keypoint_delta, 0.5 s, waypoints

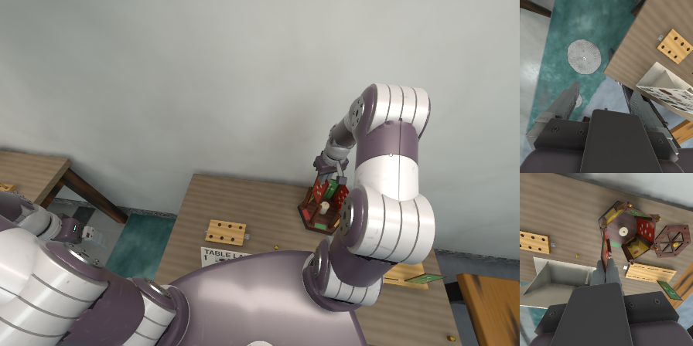R 229 673 430, 0 100 1, 97 0 26, 6. L -480 610 173, 1 100 -1, 98 -1 21, 94. Base. Camera 1016, 0 83 56, 100 0 0

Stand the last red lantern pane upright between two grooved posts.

R501607501506500502495500499 L500500500 B500500500
